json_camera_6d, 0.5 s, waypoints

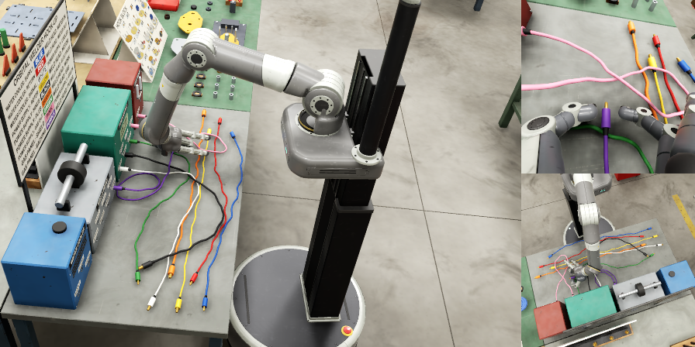R -330 -112 2260, 13 13 98, 99 5 -13, 32, tips 0 -29 158, 30 125 157, 0 26 160, -30 123 158. Base. Camera 1490, 9 -73 -67
{"arm": {"position": [-0.330, -0.112, 2.260], "rotation": [0.070, -0.990, 0.119, 0.990, 0.054, -0.134], "gripper": 0.032, "thumb": [0.000, -0.029, 0.158], "index": [0.030, 0.125, 0.157], "middle": [0.000, 0.026, 0.160], "ring": [-0.030, 0.123, 0.158]}, "base": [0.000, 0.000, 0.000]}

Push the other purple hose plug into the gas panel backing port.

{"arm": {"position": [-0.334, -0.093, 2.252], "rotation": [0.071, -0.990, 0.118, 0.990, 0.055, -0.132], "gripper": 0.032, "thumb": [0.000, -0.029, 0.158], "index": [0.030, 0.125, 0.157], "middle": [0.000, 0.026, 0.160], "ring": [-0.030, 0.125, 0.155]}, "base": [0.000, 0.000, 0.000]}
